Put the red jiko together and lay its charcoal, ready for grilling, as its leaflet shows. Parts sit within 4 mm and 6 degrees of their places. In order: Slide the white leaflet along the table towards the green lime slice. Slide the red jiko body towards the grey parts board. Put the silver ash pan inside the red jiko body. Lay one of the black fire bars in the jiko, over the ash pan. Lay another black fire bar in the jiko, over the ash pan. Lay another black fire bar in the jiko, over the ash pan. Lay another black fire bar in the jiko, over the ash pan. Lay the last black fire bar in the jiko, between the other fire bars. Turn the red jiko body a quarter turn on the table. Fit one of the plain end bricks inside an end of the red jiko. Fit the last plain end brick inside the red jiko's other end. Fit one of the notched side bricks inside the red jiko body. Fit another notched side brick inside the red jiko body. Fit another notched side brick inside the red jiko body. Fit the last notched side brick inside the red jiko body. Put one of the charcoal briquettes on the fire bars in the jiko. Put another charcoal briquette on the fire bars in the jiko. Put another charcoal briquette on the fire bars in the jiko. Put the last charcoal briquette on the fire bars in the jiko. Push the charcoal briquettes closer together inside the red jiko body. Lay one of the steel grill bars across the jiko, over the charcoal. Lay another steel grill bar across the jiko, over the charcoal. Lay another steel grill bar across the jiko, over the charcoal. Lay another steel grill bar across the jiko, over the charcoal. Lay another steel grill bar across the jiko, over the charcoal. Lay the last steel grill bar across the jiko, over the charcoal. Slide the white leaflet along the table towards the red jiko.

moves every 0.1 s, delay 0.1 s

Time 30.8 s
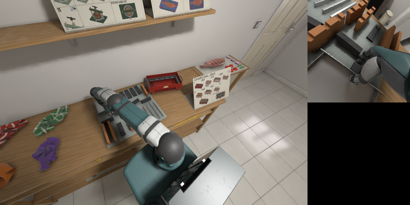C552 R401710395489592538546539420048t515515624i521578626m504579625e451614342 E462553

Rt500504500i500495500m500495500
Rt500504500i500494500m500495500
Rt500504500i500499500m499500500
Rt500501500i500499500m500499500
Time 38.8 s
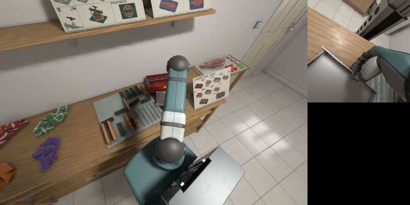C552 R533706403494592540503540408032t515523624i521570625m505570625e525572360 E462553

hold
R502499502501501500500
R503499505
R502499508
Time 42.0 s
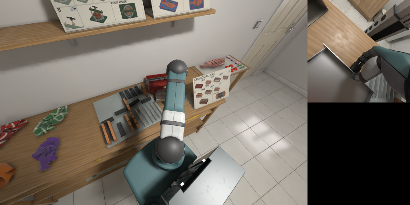C552 R534703416483592536515538409032t516523624i521570625m504570625e526579363 E462553

R503499517501495502500
R503499523501494502500
R503499524502495502500
R501499525502497501500t500520494m500495499
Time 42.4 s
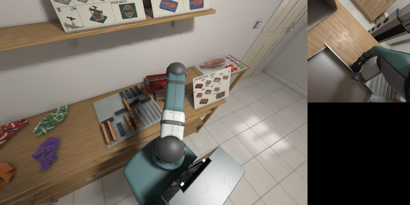C552 R534703423479592534521538410032t516523624i521571625m504570625e526583365 E462553

R499499526
R497499528501499500500
R496499529
R496499528502500500500
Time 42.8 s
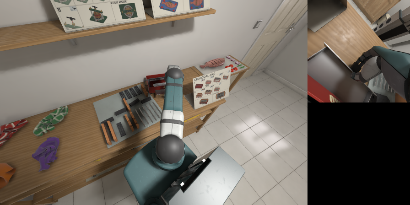C552 R533703434478592534523538411032t516524624i521571625m504570625e525593368 E462553

R497499524502501500500
R499499515
R501499506
hold
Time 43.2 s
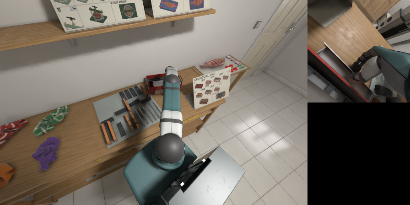C552 R531703442479592534523539411032t516524624i521571625m503570625e523605369 E462553

Rt499520494i500485496m501495499
hold
hold
R501499500504501499500t499510498i500492499m500498500
R501497499507503499500t501500500i499500500m499500500
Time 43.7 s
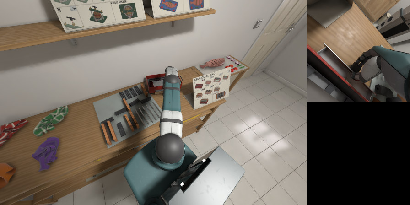C552 R532703443479592535523539411032t516524624i521571625m504570625e523605369 E462553

R501495497509504498500t500498500i500502500m499502500
R501495496510504498500t500497500i500504500m500504500
R500496497510503498500t500497500i500504500m500504500
R500497498510503499500t500497500i500502500
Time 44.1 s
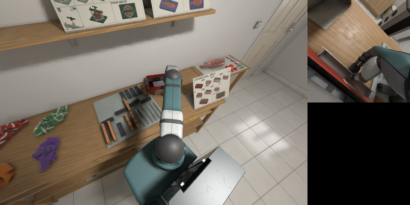C552 R532702443483587546519548415036t516521624i521573626m503572625e523594368 E462553

R500497498509504499500m500501500
R500497498508504499500
R499497499506502499500
R499499499
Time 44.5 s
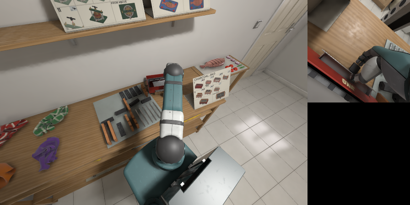C552 R532701442488581557516559421041t516519624i521575626m504575625e523585366 E462553

R500500499500500500500
hold
hold
R499501503t500506500i500493500m501494500
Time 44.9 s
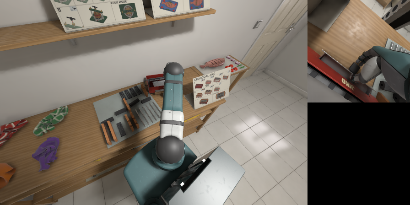C552 R532700442488580559516560422041t516519624i521575626m504575625e523584365 E462553

R499502505t500502500i500497500m501499500
R499503506t500507499i500496499m500498499
R499502506i500498499
R498502506t500506499i500496499m500497499
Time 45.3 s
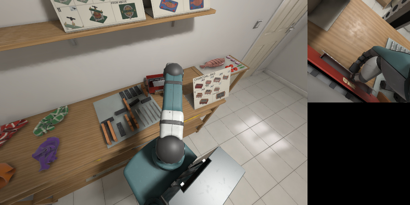C552 R532701444488580559516560422034t516522624i521571625m504573625e523586366 E462553

R498502506m500498500
R499503506m500498500
R499502506t500502500i500498500m500498500
Ri500498500
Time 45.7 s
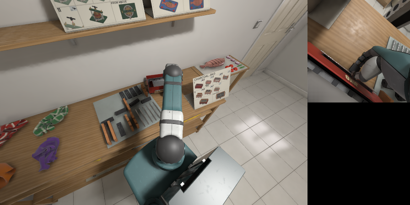C552 R531702446488580559516560422026t516528623i521568625m504570625e522589367 E462553

Rt500502500i500498500
Rt500502500i500497500m500498500
hold
Rt500502500m500498500
Ri500497499m500498500
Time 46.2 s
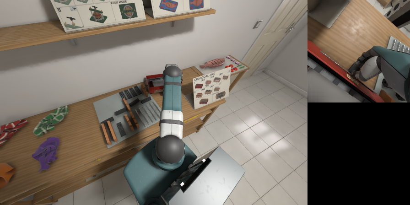C552 R531702447488580559516560422021t516530623i521566625m504567624e522590367 E462553

R499500501t500502499
Rt499502500i500497500m500498500
hold
hold
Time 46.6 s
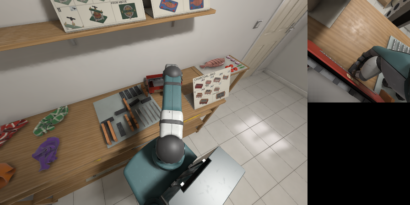C552 R531702447488580559516560422017t516533623i521565625m504566625e522590367 E462553

Rt500502500i500496499m500498500
hold
R500496498t500497501i500500501m500501501
R501490493t499479504i500515503m500517503
R502476490t500462502i500533502m500534502
R502458491t500460498i500537498m500536499
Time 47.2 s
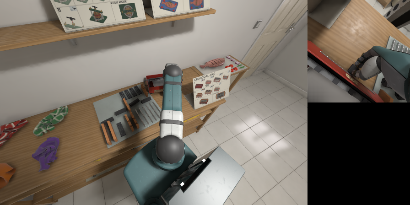C552 R531700445488580559516560422025t515528625i521568627m504570626e522587366 E462553

R499443494500498500500t500470495m500524497
R494436496501495500500t500479495i500511497
R480449497502486500500t500493498
R462472499504473499500t500499500
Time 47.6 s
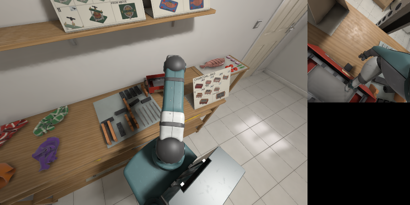C552 R530680442486579560518561423096t515488623i521604625m504605625e521570360 E462553

R448494502505463498500
R444506504506460498500
R444510504507460497500
R443511504508460497500
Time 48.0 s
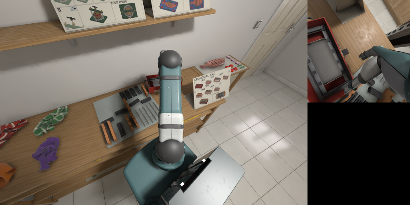C552 R511674443462576553551565443096t515487623i521606624m504606625e514564356 E462553

R442511504507460496500
R441511504507460496500
R441511505508461495500
R441510505509461495500
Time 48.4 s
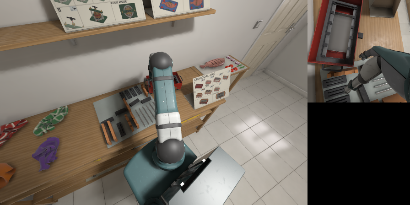C552 R487678444441574532575565487096t515487623i521606624m504606625e504567358 E462553

R440510505509461494500
R438513505509461494500
R443511506509461493500
R452510507510462493500
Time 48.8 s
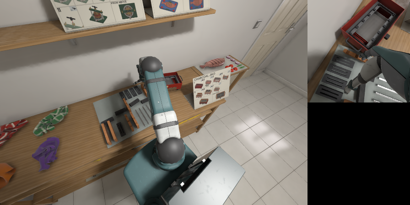C552 R463683445436577505573558537096t515487623i521606624m504606625e494574359 E462553

R466511509512463492500
R482512512513463490500
R495512513514464488500
R502513514514465487500
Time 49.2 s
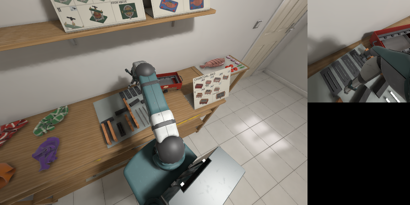C552 R449687448449585486547541578096t515487623i521606624m504606625e488582361 E462553

R504513514515465486500
R505513514515466485500
R505513513515466484500
R505513512515467483500
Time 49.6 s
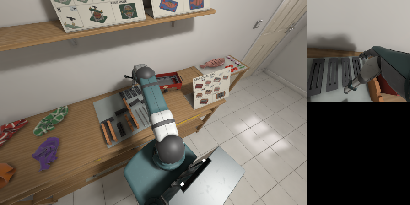C552 R451693453475596485507517598096t515487623i521606624m504606625e488589363 E462553

R505514511515468482500
R505513511516469481500
R504517509513474484500
R503525505509484489500
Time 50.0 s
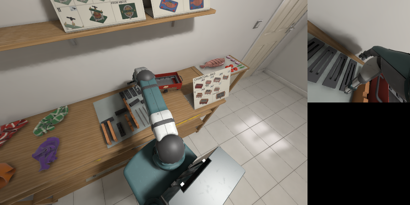C552 R454699459504600501464500593096t515487623i521606624m504606625e488594365 E462553

R501525502504492495500
hold
R500503501
hold
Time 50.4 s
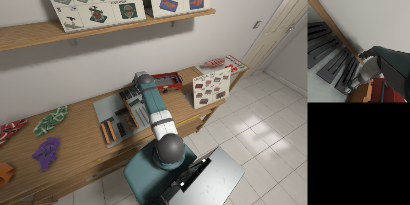C552 R455707461514599511449498586096t515487623i521606624m504606625e488601365 E462553

hold
Ri500502499
Rt500494498i500508496m500505498
Rt498486493i500520489m500512493
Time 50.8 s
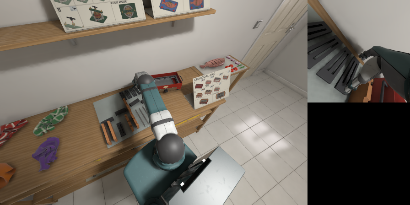C552 R455707461513599511450497586096t515487623i521606624m504606625e488602366 E462553

Rt501481488i500522485m500517489
Rt501483487i500517487m500518487
Rt500490491i500509491
Rt499495495i500504495m500507494
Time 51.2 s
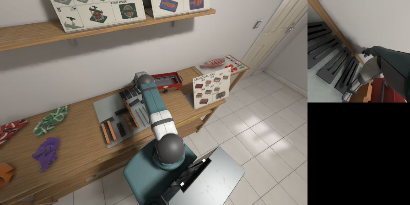C552 R455707461513599511450497586096t515468612i521625612m504623614e488602366 E462553

Rt497498497
Rt500499498
R500506499t501504504i500495505m500494505
R501516498i500495504m500494504
